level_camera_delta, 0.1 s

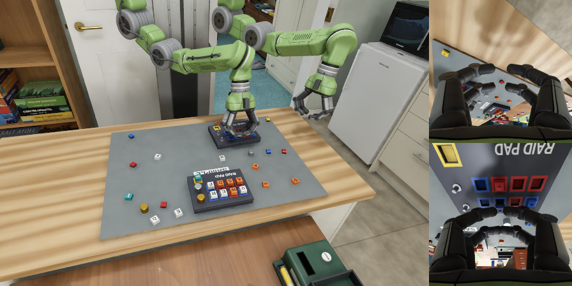R 111 494 660, 10 95 -29, 95 0 32, 8, tips 18 -12 132, 18 12 131, -18 6 129, -18 -6 129. L 343 447 717, -17 97 -17, 70 0 -72, 17, tips 18 17 131, 18 -16 130, -18 -16 130, -18 16 130. Base. Camera 546, 3 63 78, 100 -4 0

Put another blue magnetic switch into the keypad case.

R499503501501502501492t501509494i500486491m500489493r500510494 L500500500500500500500t500500500i500500500m500500500r500500500 B500500500
